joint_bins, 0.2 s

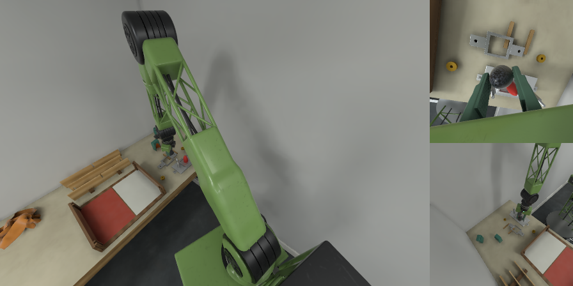R joints -6 43 124 2 -3 -50, 776 76 138, 27 3 -96, 78 -59 20, 40. Torso joints 816. Camera 11 153 882, 63 -36 -68, -50 -87 0

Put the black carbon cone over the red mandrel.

137 125 139 104 109 174 83 128
